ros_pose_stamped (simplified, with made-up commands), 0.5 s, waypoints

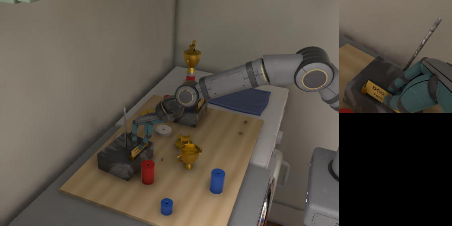R 660 201 94, 8 34 -94, 99 -11 4, 0, tips 13 33 104, 17 44 105, 3 45 105. Base. Camera 279 936 702, 31 -80 -52, -92 -38 4
pose: {position: {x: 0.6598, y: 0.2011, z: 0.0945}, orientation: {x: -0.731, y: -0.660, z: -0.144, w: 0.101}}
gripper: {position: 0.0000}
thumb: {thumb_x: 0.0125, thumb_y: 0.0326, thumb_z: 0.1041}
index: {index_x: 0.0168, index_y: 0.0444, index_z: 0.1052}
middle: {middle_x: 0.0033, middle_y: 0.0446, middle_z: 0.1046}
base: {forward: 0.0000, left: 0.0000, turn_left: 0.000}

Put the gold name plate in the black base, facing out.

pose: {position: {x: 0.6597, y: 0.2009, z: 0.0914}, orientation: {x: -0.731, y: -0.659, z: -0.144, w: 0.101}}
gripper: {position: 0.0005}
thumb: {thumb_x: 0.0120, thumb_y: 0.0320, thumb_z: 0.1041}
middle: {middle_x: 0.0033, middle_y: 0.0447, middle_z: 0.1046}
base: {forward: -0.0002, left: -0.0001, turn_left: 0.000}
